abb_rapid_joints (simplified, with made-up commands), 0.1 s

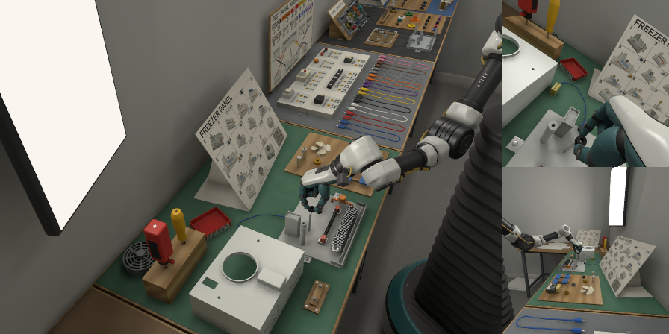R joints 36 -4 65 -33 -77 65, 619 -269 101, 13 7 -99, 50 -87 0, 5, tips 15 32 124, 16 60 125, 6 45 62, -10 43 56, -22 41 51. Torso joints 448. Base. Camera 1183 322 927, -41 -65 -64, -83 55 -3
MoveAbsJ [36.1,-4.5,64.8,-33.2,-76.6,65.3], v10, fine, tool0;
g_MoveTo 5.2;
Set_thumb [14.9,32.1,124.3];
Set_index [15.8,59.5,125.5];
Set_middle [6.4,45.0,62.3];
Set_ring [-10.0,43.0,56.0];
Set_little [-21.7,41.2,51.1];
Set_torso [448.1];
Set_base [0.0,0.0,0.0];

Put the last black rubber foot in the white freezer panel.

MoveAbsJ [36.1,-4.3,63.8,-33.2,-75.8,65.8], v40, fine, tool0;
g_MoveTo 0.0;
Set_thumb [16.2,40.2,122.2];
Set_index [16.9,51.9,123.3];
Set_middle [6.3,45.0,62.2];
Set_ring [-10.2,43.3,55.8];
Set_little [-21.3,41.2,51.1];
Set_base [0.0,-0.1,0.0];
